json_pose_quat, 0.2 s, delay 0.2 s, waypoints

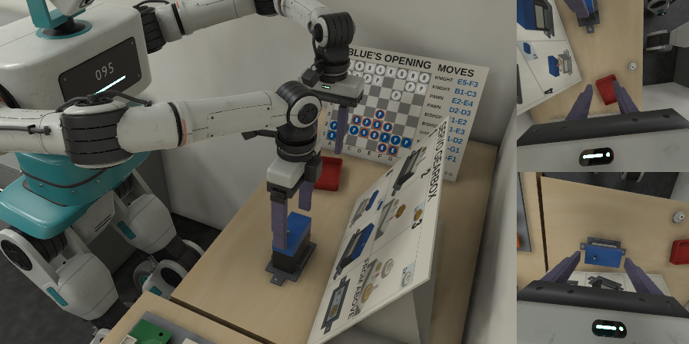R 545 11 102, 0 0 -100, 0 100 0, 106. L 525 231 144, 0 0 -100, -100 0 0, 50. Camera 793 -581 720, -38 70 -61, 89 46 -2
{"right": {"position": [0.545, 0.011, 0.102], "rotation": [0.001, -0.001, -1.000, 0.000], "gripper": 0.106}, "left": {"position": [0.525, 0.231, 0.144], "rotation": [0.000, -0.707, 0.707, -0.003], "gripper": 0.050}}

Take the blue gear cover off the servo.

{"right": {"position": [0.544, 0.012, 0.076], "rotation": [-0.001, 0.000, -1.000, -0.001]}, "left": {"position": [0.525, 0.231, 0.145], "rotation": [-0.001, -0.707, 0.707, -0.004]}}
